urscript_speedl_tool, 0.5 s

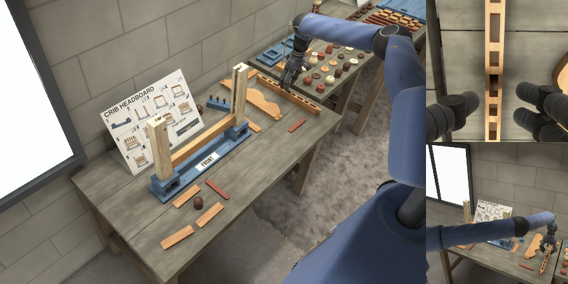R 393 1089 1402, -6 100 6, -74 -1 -68, 37, tips 0 -30 176, 15 30 178, -15 29 178. Base. Camera 1889, 1 74 68, 100 -1 0

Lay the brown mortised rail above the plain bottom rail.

speedl(in_tool([0.000, -0.008, 0.018, 0.00, -0.01, -0.06]), a=5)
rq_move(192)
set_thumb([0.000, 0.000, 0.000])
set_index([0.000, 0.000, 0.000])
set_middle([0.000, 0.000, 0.000])
set_base([0.000, 0.000, 0.000])
